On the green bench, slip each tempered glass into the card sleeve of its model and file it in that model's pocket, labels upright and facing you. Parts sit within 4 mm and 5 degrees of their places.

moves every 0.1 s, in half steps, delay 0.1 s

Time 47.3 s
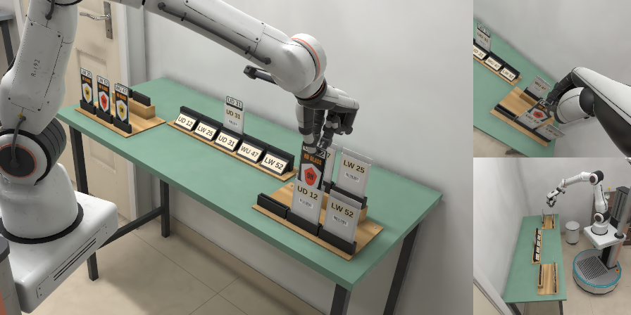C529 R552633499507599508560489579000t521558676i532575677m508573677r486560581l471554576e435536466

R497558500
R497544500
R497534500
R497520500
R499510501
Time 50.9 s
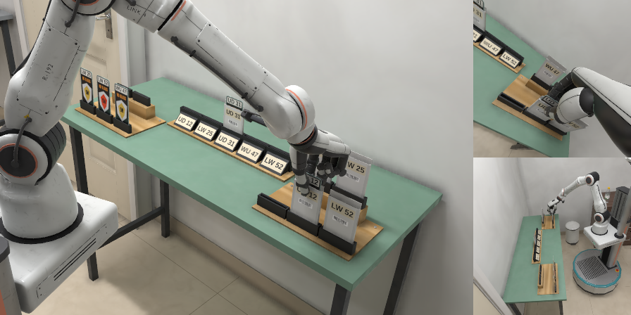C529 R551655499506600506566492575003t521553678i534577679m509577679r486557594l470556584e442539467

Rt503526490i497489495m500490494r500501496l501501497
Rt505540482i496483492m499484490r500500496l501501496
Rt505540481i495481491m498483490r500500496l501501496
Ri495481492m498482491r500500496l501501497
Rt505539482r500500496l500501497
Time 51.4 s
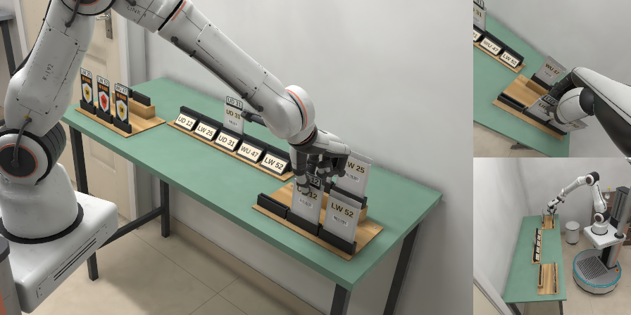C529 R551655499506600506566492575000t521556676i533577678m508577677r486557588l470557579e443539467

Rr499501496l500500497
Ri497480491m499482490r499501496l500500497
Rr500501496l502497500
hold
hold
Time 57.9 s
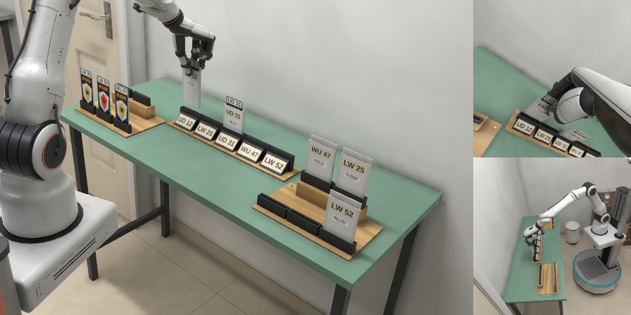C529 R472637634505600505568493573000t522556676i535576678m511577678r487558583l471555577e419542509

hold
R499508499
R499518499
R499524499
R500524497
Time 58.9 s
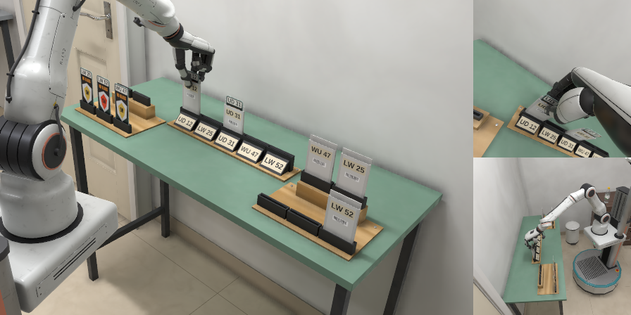C529 R471649634505600505568493573000t522556676i535576678m511577678r487558583l471555577e420545513

R501528499
R500522497
R500514497
hold
hold
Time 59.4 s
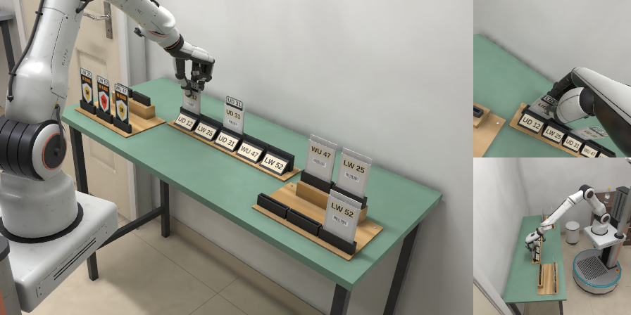C529 R471655634505600505568493573000t522556676i535576678m511577678r487558583l471555577e421546515

hold
Rt502520492i497490496m498491495l500499500
Rt500501500i500499500m500499500r500500499l500500501
Rt500499500i500501500m500501500r500500499l500501500
Rt500499500i500502500m500501500r500500501l501501500
Rt500499499i500502499m500502499r500500501l501500500
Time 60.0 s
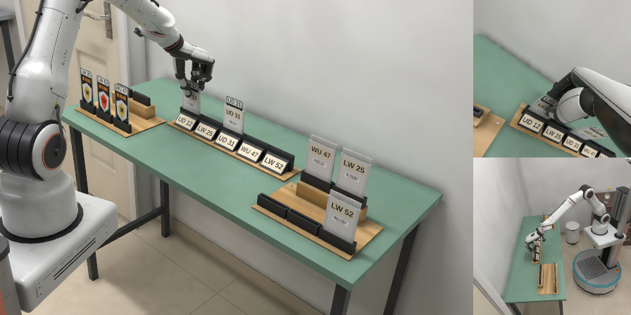C529 R471655634505600505568493573003t522553677i535578678m512579678r487558582l470555577e421546515

Rt500498499i500503499m500502499r499500500
Rt500492500i499508500m499509500r500499503l500500502
Rt499491501i499510501m499510501r500499506l500500504
Rm498507501r500499505l500501504
Ri499503500l500501504
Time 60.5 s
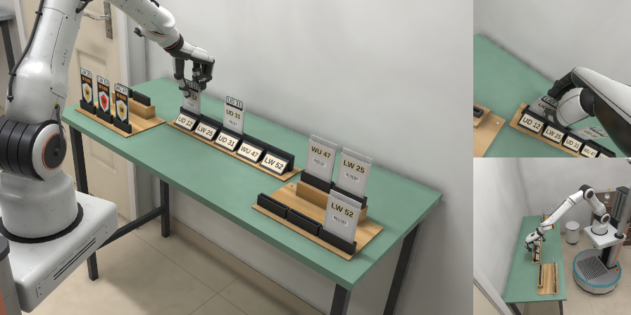C529 R471655634505600505568493573022t522545677i534588678m511588678r487557587l470555580e421546515

Rt500499500r499500503l500501504
hold
R500488497r500500503
R500470497r500500503
R500450500
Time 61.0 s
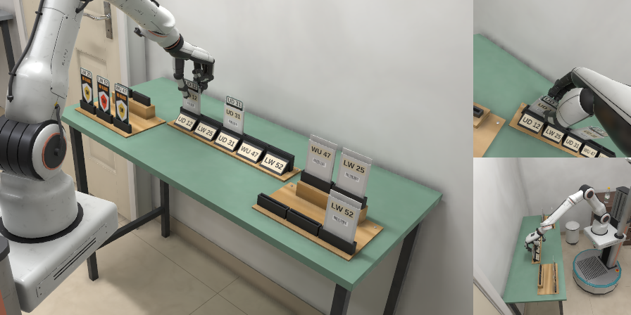C529 R471653634505600505568493573024t522544677i534589678m509589678r486557592l469556584e420545514

R500436500
R494436497
R484444493
R460460486
R432470481
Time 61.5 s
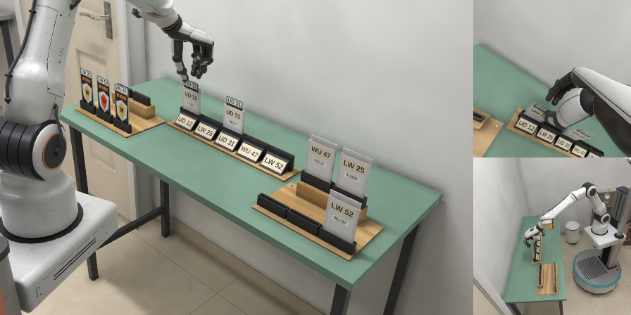C529 R469638634506600506568492573024t522544677i534589678m509589678r486557594l469556585e417541508

R409480476500498500500
R398490473
R392498471499498501500
R389500471499496501500
R392504471
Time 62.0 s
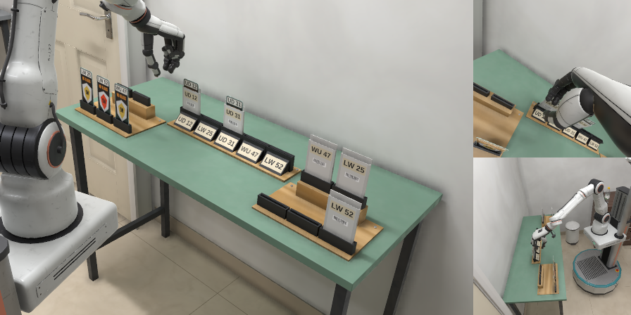C529 R443635627506600506567491574024t522544677i534589678m509589678r486557594l469556585e408536498

R396510472499498501500
R409518473499498501500
R426524479
R452534487
R477544492
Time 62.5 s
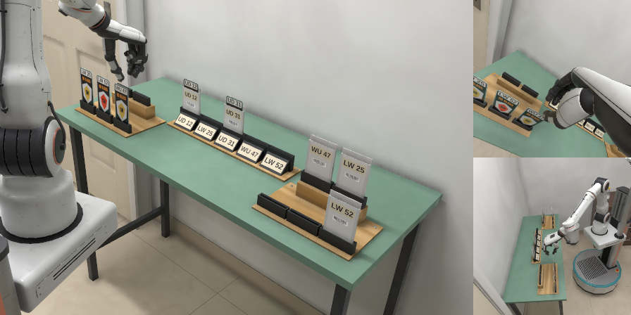C529 R419639621506600507566491575024t522544677i534589678m509589678r486557594l469556585e403535495

R493544496
R499534496
R501522496
hold
hold
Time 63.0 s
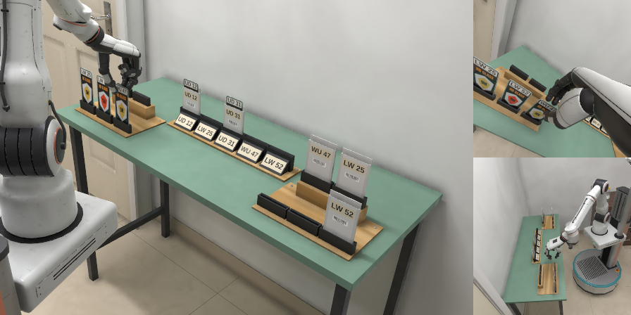C529 R417649620505600506566492575024t522544677i534589678m509589678r486557594l469556585e402536498

hold
hold
hold
R501498499
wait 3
Rt500506500i500496501m500494500
hold
Rt500506500i500495500m500494500
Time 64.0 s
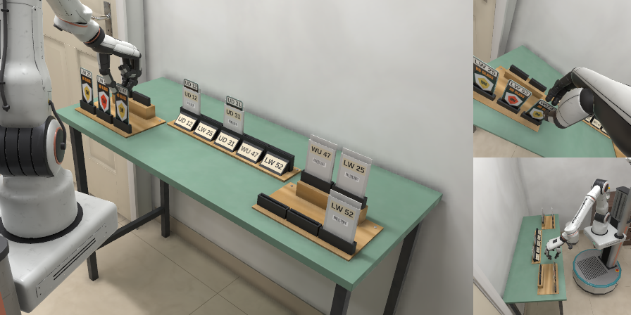C529 R417649620505600506566492575016t522548677i534586679m509585678r486557594l469556585e402536498

Rt500505500i500493500m500494500
Rt499505500i500493500m500494500
Rt499505500i500493500m500494500
Rt500505499i500493499m500494499
Rt500505499
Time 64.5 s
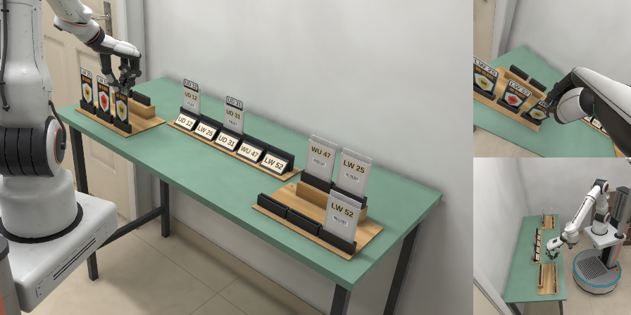C529 R417649620505600506566492575000t521555677i534576679m509576678r486557594l469556585e402536498

Rt501508497i499495498m499496498r500501499
Rt502523492i497490496m499490495r500501497l501500497
Rt504536484i495483493m498484491r500500496l501501496
Rt505538482i495482492m498482490r500500496
Rt505538482i496480491m498481489r500500496l501501496
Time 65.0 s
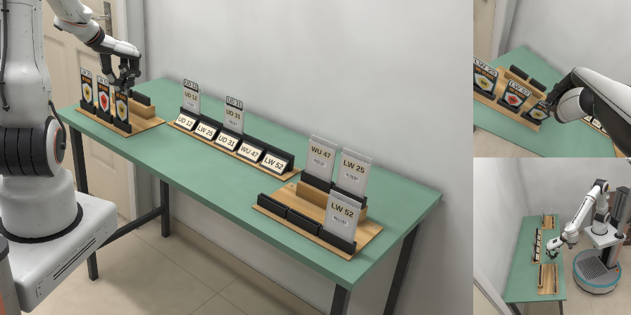C529 R417649620505600506566492575000t520558676i532574678m508574678r486557589l470557581e402536498

Rl502497496
hold
Rm499482490
Ri492481491
hold
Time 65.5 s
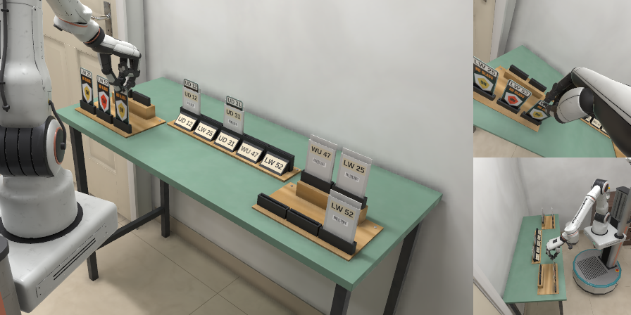C529 R417648620505600506566492575000t521558676i537573678m503574677r486557587l471554577e402536498

Rm504481489
hold
hold
hold
hold
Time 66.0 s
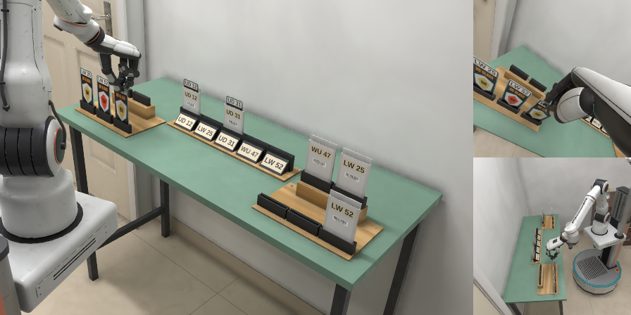C529 R417649620505600506566492575000t522558676i536573678m511574677r486557587l471554577e402536498

R501486499
R501472499
R501458499
R500454497
R500456497
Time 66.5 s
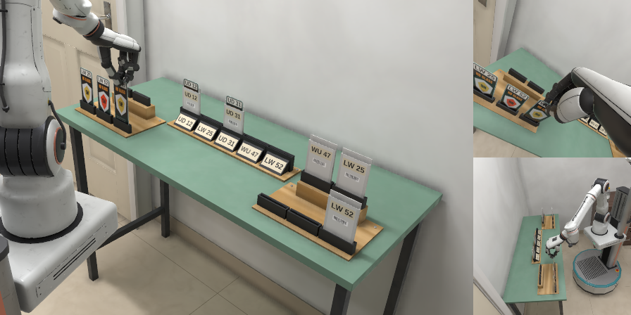C529 R417641620505600506566492575000t522558676i536573678m511574677r486557587l471554577e402535495

R501464499
R503480497
hold
hold
hold
hold
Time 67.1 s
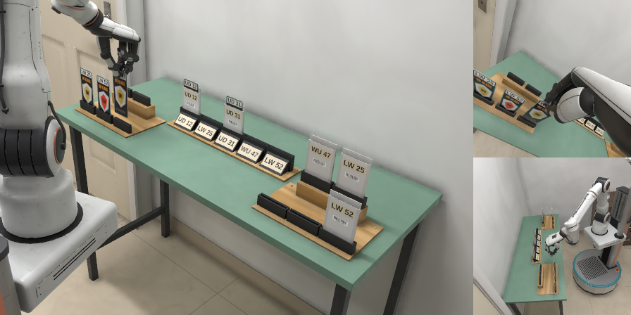C529 R417636620505600506566492575000t522558676i536573678m511574677r486557587l471554577e403534493

R520490486
R542480471
R564470457
R577466449
R583464446
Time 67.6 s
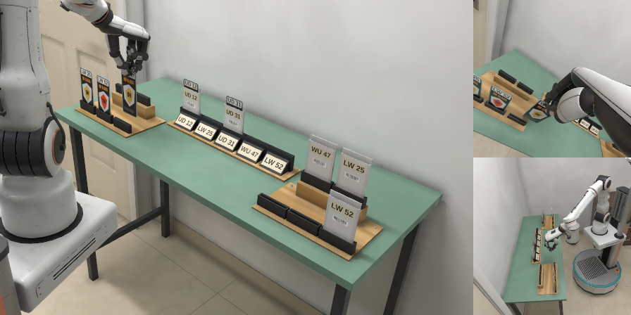C529 R429631613505600506566492575000t522558676i536573678m511574677r486557587l471554577e405532484

R587462445
R587462445
R585462443
R585462443500502497500
R584462445
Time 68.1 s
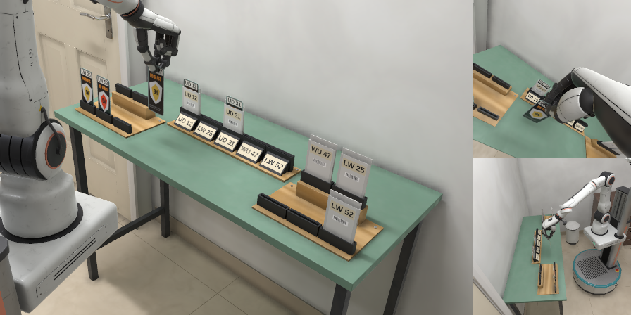C529 R453621598505600507566492575000t522558676i536573678m511574677r486557587l471554577e405530470

R585462446
R584464445499502499500
R585462443
R584462445500502497500
R587462445
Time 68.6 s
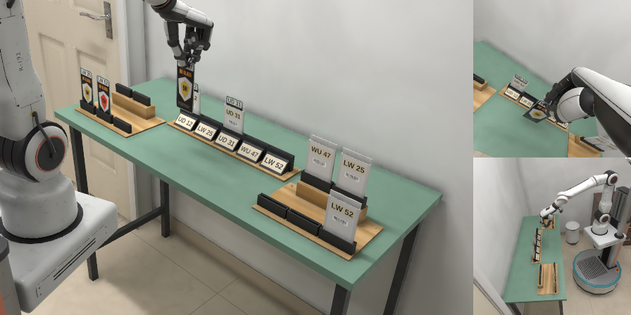C529 R476611583506600507567491574000t522558676i536573678m511574677r486557587l471554577e402530463

R587462445
R587464445499502499500
R587466445
R587470445500502497500
R588472443
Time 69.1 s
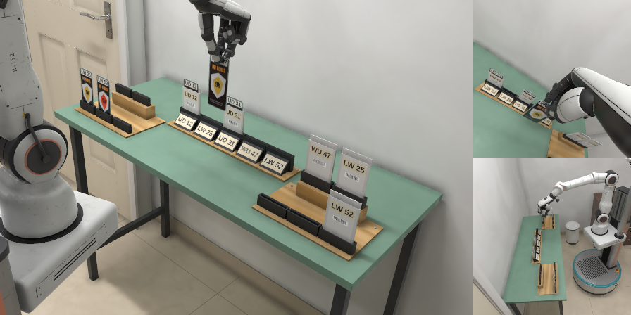C529 R500602568506600507567490573000t522558676i536573678m511574677r486557587l471554577e403530465

R587476442
R590478442
R590482442
R590484442
R590488442
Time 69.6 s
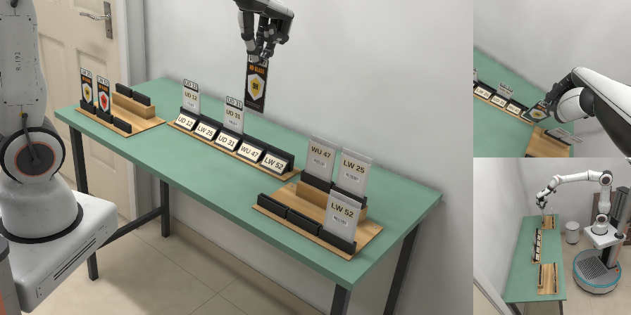C529 R525596553507600507567490573000t522558676i536573678m511574677r486557587l471554577e411531471

R588492443
R590496442
R588498443501502499500
R583498446
R574500452
